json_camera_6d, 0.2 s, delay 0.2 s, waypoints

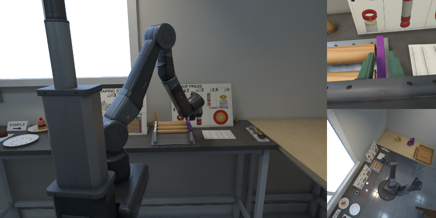R 156 53 1235, 0 38 93, 100 -3 1, 27. Base. Camera 496, -2 -97 -26
{"arm": {"position": [0.156, 0.053, 1.235], "rotation": [-0.031, -0.925, 0.378, 1.000, -0.028, 0.013], "gripper": 0.027}, "base": [0.000, 0.000, 0.000]}

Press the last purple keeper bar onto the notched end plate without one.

{"arm": {"position": [0.153, 0.016, 1.223], "rotation": [-0.027, -0.920, 0.390, 1.000, -0.027, 0.006], "gripper": 0.027}, "base": [0.000, 0.001, 0.000]}
